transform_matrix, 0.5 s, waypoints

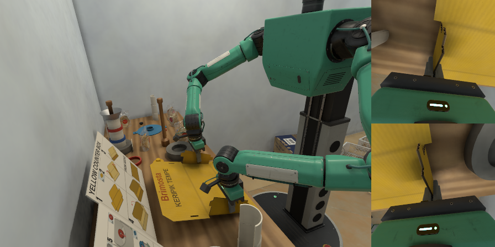R 518 -109 47, -8 0 -100, -1 -100 1, 3. L 522 222 46, -8 0 -100, -1 -100 0, 3. Base. Camera 796 699 621, -25 -88 -40, -95 30 -8
right matrix: 0.997 -0.010 -0.081 0.518 -0.011 -1.000 -0.004 -0.109 -0.081 0.005 -0.997 0.047; gripper: 0.003
left matrix: 0.997 -0.014 -0.079 0.522 -0.014 -1.000 0.002 0.222 -0.079 -0.001 -0.997 0.046; gripper: 0.003
base: 0.000 0.000 0.000

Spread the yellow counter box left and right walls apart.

right matrix: 0.964 -0.006 0.267 0.500 -0.006 -1.000 -0.003 -0.109 0.267 0.001 -0.964 0.060; gripper: 0.000
left matrix: 0.964 -0.022 0.264 0.503 -0.021 -1.000 -0.008 0.222 0.265 0.002 -0.964 0.058; gripper: 0.000
